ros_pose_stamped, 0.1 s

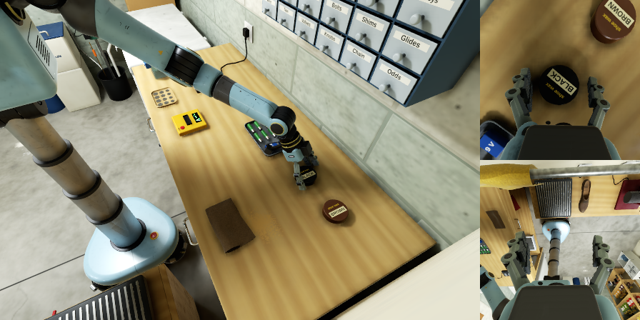R 622 -95 1419, 0 0 -100, 0 -100 0, 104. L 457 754 895, 40 30 -87, 61 -79 1, 93. Camera 810 357 1568, -59 26 -76, 43 90 -3
right_pose: {position: {x: 0.6221, y: -0.0949, z: 1.4193}, orientation: {x: 1.000, y: 0.001, z: 0.000, w: 0.000}}
right_gripper: {position: 0.1040}
left_pose: {position: {x: 0.4573, y: 0.7542, z: 0.8954}, orientation: {x: -0.914, y: -0.314, z: -0.245, w: 0.080}}
left_gripper: {position: 0.0933}

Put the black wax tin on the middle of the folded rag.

right_pose: {position: {x: 0.6217, y: -0.0950, z: 1.4194}, orientation: {x: 1.000, y: 0.000, z: 0.000, w: 0.000}}
left_pose: {position: {x: 0.4570, y: 0.7541, z: 0.8959}, orientation: {x: -0.913, y: -0.315, z: -0.245, w: 0.082}}
